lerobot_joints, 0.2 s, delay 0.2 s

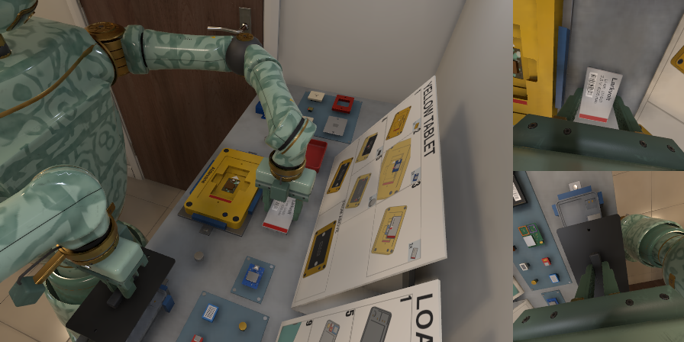R joints 128 49 -109 136 -106 94 -32, 369 -179 86, 0 0 -100, -100 5 0, 15. L joints 100 24 -92 84 122 -105 0, 560 102 16, -2 -2 -100, 100 -6 -2, 56. Torso joints 237. Camera 646 -330 565, -23 68 -70, 95 31 -1
{"right_j1.pos": 127.8, "right_j2.pos": 48.5, "right_j3.pos": -108.8, "right_j4.pos": 135.6, "right_j5.pos": -106.1, "right_j6.pos": 94.5, "right_j7.pos": -32.3, "right_grip.pos": 14, "left_j1.pos": 100.0, "left_j2.pos": 23.7, "left_j3.pos": -92.0, "left_j4.pos": 83.8, "left_j5.pos": 122.3, "left_j6.pos": -104.6, "left_j7.pos": -0.3, "left_grip.pos": 51, "t1.pos": 237.4}

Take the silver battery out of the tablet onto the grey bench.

{"right_j1.pos": 127.8, "right_j2.pos": 48.5, "right_j3.pos": -108.8, "right_j4.pos": 135.5, "right_j5.pos": -106.1, "right_j6.pos": 94.5, "right_j7.pos": -32.3, "right_grip.pos": 6, "left_j1.pos": 99.7, "left_j2.pos": 23.6, "left_j3.pos": -92.0, "left_j4.pos": 83.7, "left_j5.pos": 122.0, "left_j6.pos": -104.4, "left_j7.pos": -0.5, "left_grip.pos": 63, "t1.pos": 237.4}
